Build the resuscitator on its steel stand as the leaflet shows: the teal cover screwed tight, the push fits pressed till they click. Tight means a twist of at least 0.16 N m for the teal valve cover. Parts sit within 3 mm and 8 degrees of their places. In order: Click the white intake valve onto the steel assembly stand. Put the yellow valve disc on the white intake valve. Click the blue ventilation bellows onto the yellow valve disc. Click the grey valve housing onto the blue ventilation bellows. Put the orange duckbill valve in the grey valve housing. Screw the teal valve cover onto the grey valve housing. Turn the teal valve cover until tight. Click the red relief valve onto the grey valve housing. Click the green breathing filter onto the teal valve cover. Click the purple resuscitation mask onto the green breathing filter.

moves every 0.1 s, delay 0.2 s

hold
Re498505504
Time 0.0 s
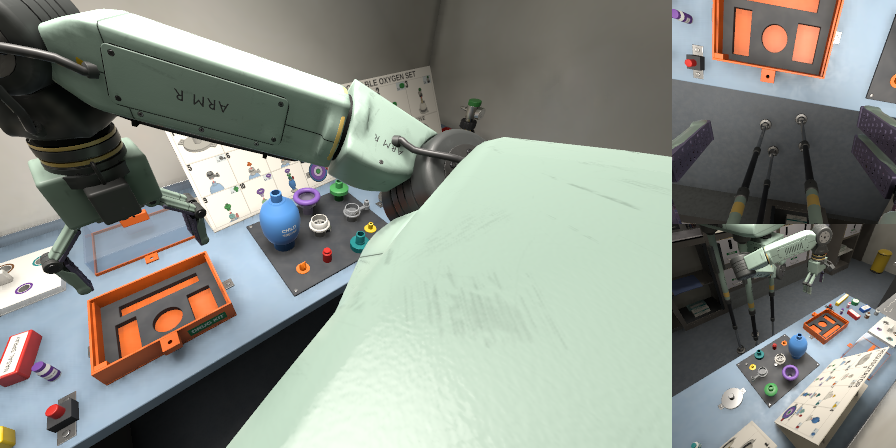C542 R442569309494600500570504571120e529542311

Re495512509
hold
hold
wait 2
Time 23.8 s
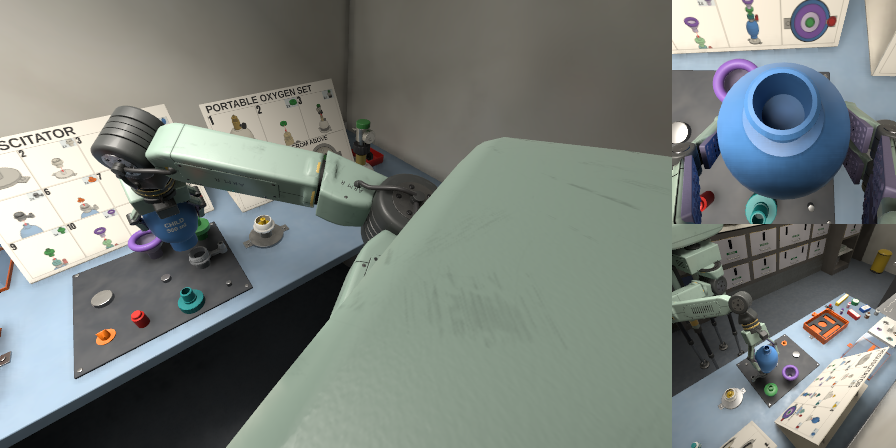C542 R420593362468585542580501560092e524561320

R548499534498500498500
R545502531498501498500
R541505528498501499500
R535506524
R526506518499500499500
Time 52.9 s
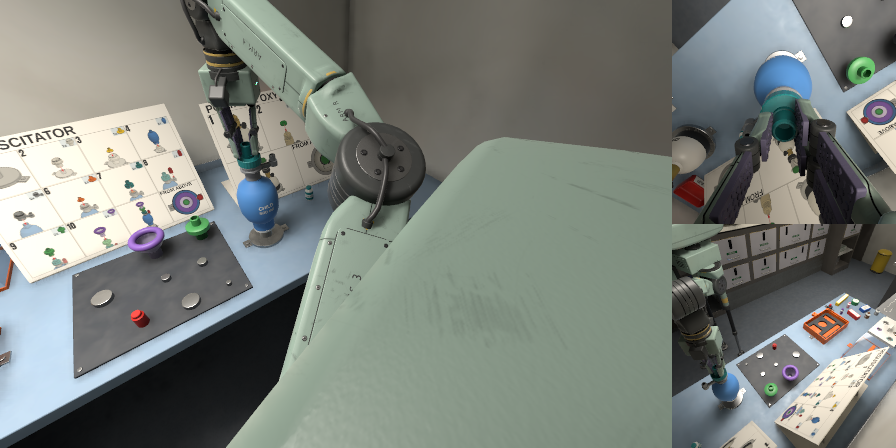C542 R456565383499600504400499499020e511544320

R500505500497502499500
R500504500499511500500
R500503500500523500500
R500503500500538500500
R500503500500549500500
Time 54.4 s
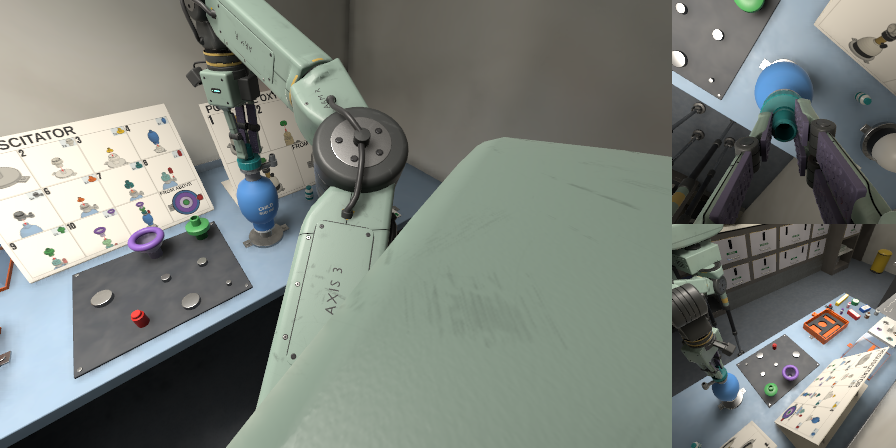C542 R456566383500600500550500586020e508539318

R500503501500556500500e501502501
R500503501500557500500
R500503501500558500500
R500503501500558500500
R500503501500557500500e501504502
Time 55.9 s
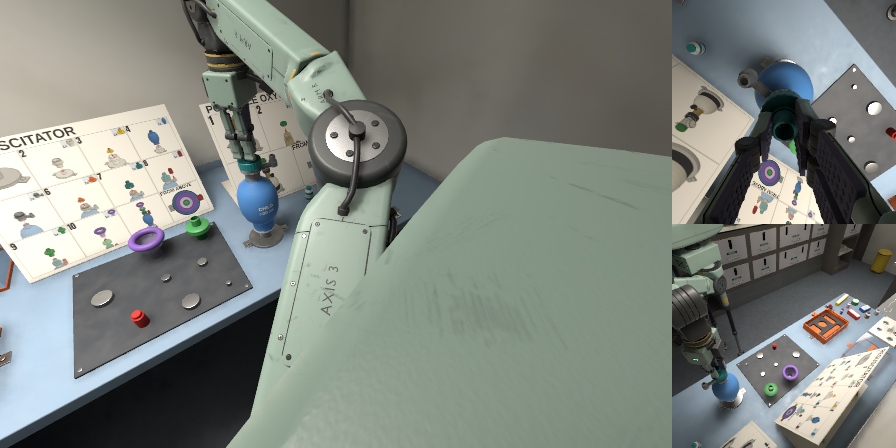C542 R456567383500600499472500404020e508538317

R500503501500507500500
hold
hold
R500503500500500500510
R500502500500497500500
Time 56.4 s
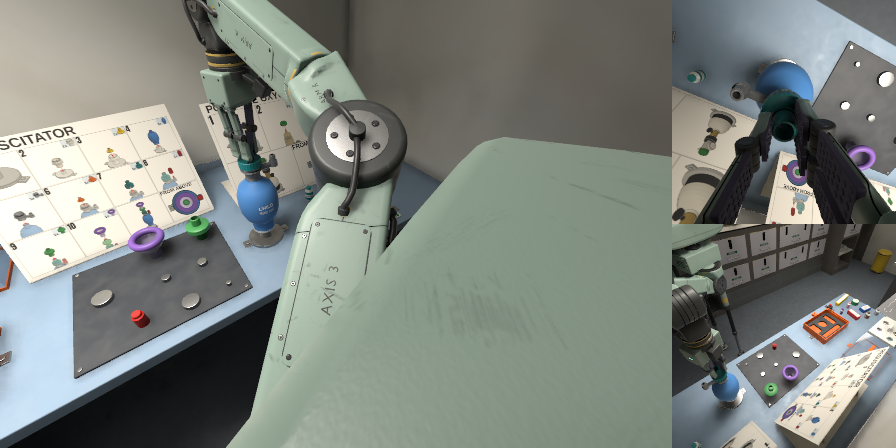C542 R456566383500600499451499413020e508538317

R500501501500487500500
R500501501500476500500
R499500500500462500500
R499500500501450500500
R499499500501445500500
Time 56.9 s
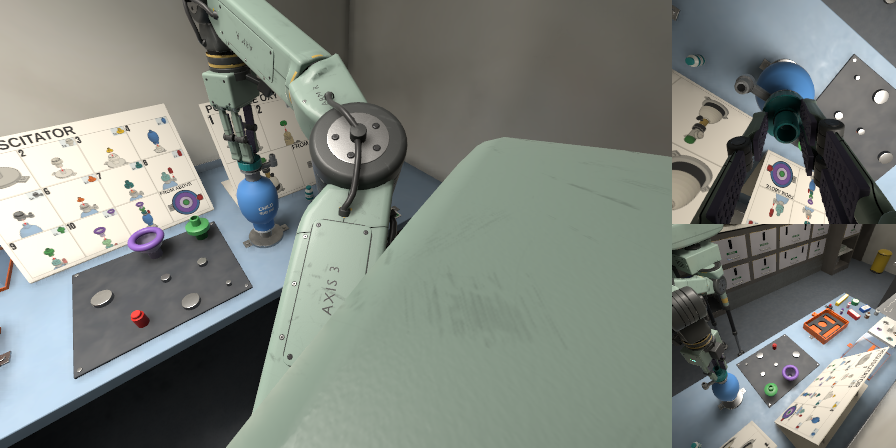C542 R456567383500600499482499402030e508539318

R500499500500443500500
R500500500500444500500
R500501500500444500500
R500500500500444500500
R499499500500444500500
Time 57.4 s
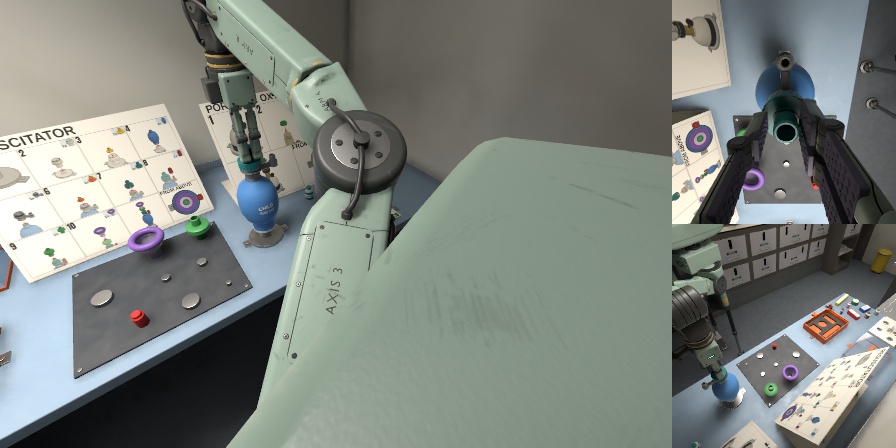C542 R456567383500600500573500432030e508541319

R500500500501444500500
R500501500500443500500
R500500500500443500500
R499500500500443500500
R500500499501444500500
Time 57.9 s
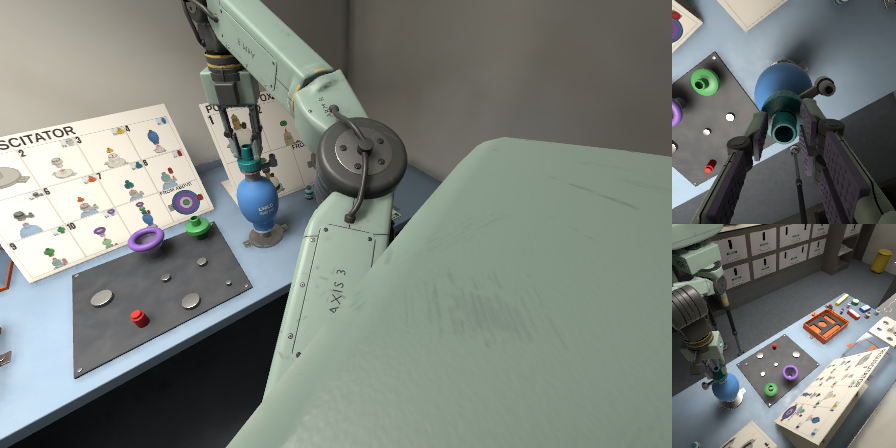C542 R456567383500600500596500527030e508543320

R500500499500443500500
R501500500500444500500
R500500500500444500500
R500500499501443500500
R500500499500444500500
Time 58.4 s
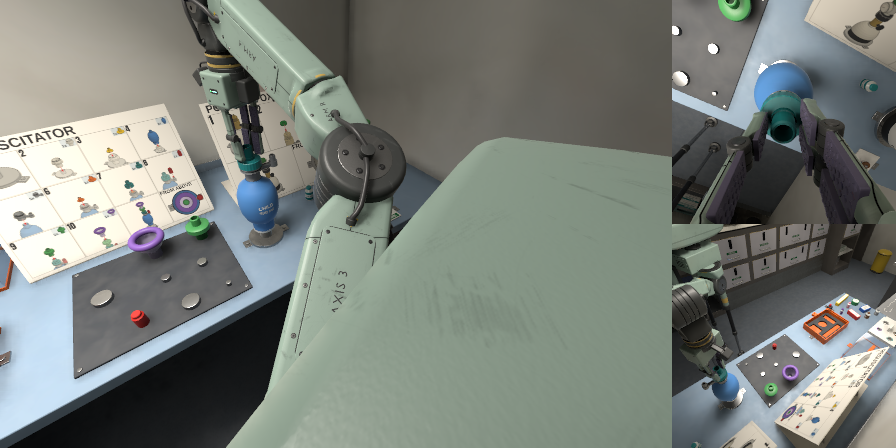C542 R456567383499600500528500596030e508545321

R501500500500444499500
R500500500500443500500
R500500500500443500500e500498499
R500500500500443500500
R501500500500444500500
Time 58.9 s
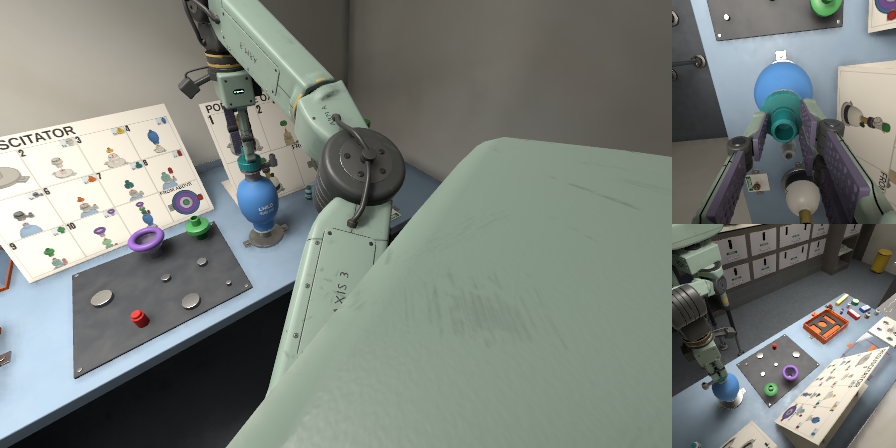C542 R456567383499600500433500574030e508546321

R500500500500444500500e500499499
R500500501500443500500
R500499501501445500500
R500500500500455500500e500498499
R500500500500468500482
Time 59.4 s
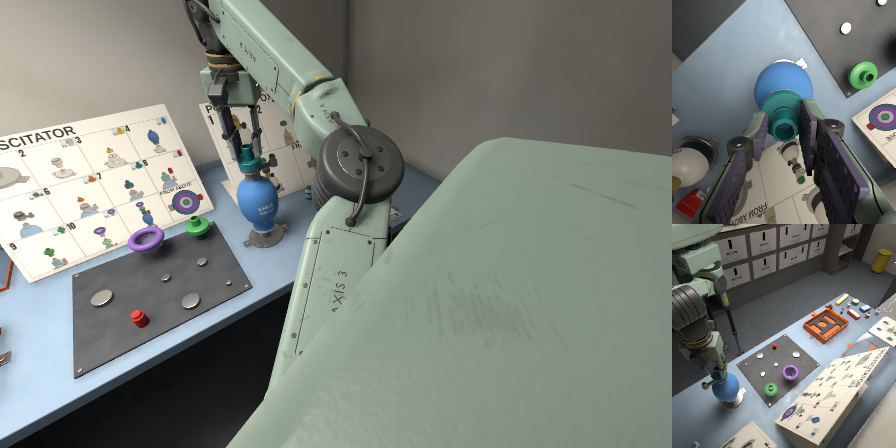C542 R456567383500600499400500493030e508546321

R500500500500483500500
R500501500500497500500
R500501500500512500500
R500501500500524500500
R500501500500539500500
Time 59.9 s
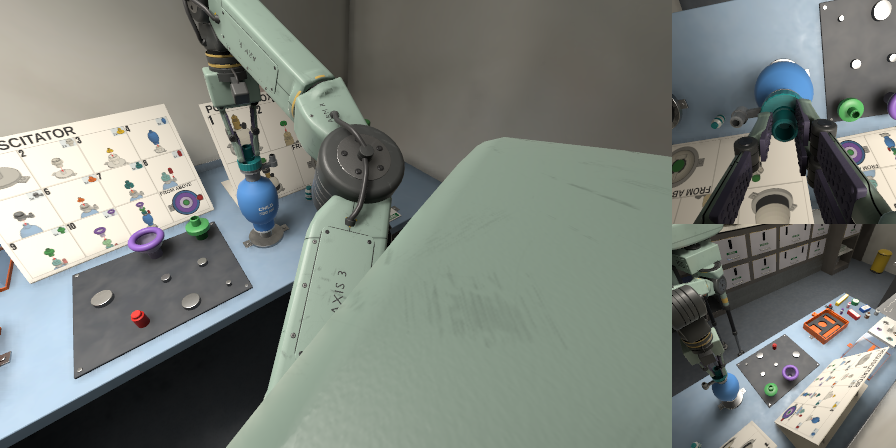C542 R456567383500600499408499461021e508545321

R500501500500550500500
R500501500500556500500
R500501500500557500500
R500501500500556500500
R499501500500556500500
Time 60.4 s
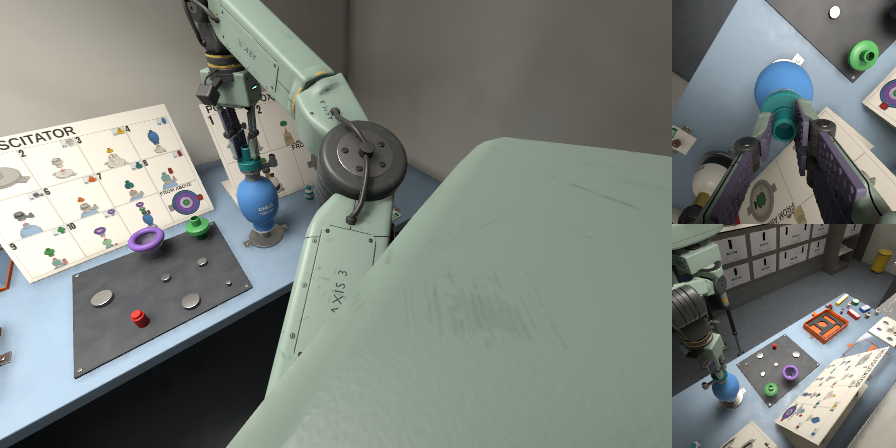C542 R456567383500600500407500536020e508544320

R499501500500557500500
R499501500500557500500
R499501500500558501500
R499501501500556501500
R499501501500556500500
